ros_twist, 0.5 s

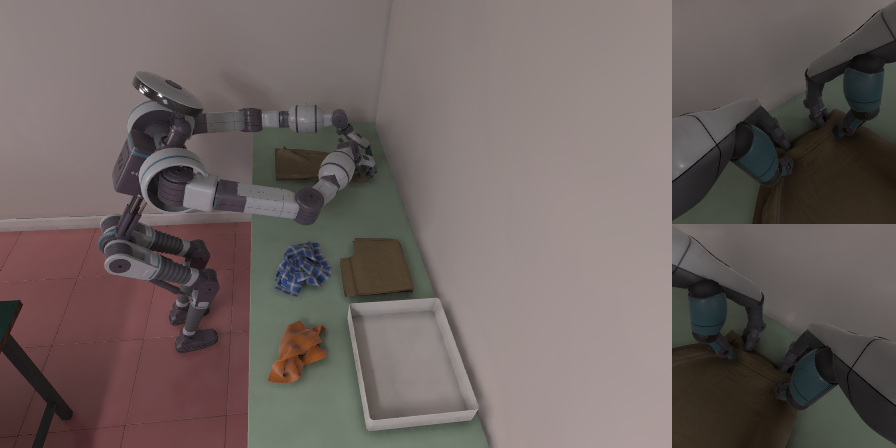R 978 4 22, 3 21 -98, 99 -12 1, 17, tips 23 43 151, 30 78 154, 6 82 154. L 1012 107 22, -8 -19 -98, -89 46 -2, 16, tips 23 -44 150, 30 -77 153, 6 -84 153. Base. Camera 30 -1538 1371, 34 64 -69, 91 -42 6

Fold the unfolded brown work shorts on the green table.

right_twist: {linear: {x: -0.009, y: 0.001, z: 0.000}, angular: {x: 0.00, y: 0.00, z: 0.00}}
right_gripper: {position: 0.000}
right_thumb: {thumb_x: 0.002, thumb_y: 0.033, thumb_z: -0.010}
right_index: {index_x: 0.000, index_y: -0.024, index_z: -0.007}
right_middle: {middle_x: 0.000, middle_y: -0.016, middle_z: -0.003}
left_twist: {linear: {x: -0.009, y: 0.004, z: -0.001}, angular: {x: 0.00, y: 0.00, z: 0.00}}
left_gripper: {position: 0.000}
left_thumb: {thumb_x: 0.002, thumb_y: -0.019, thumb_z: -0.006}
left_index: {index_x: 0.000, index_y: 0.013, index_z: -0.004}
left_middle: {middle_x: 0.000, middle_y: 0.010, middle_z: -0.003}
cmd_vel: {linear: {x: 0.000, y: 0.000}, angular: {z: 0.000}}
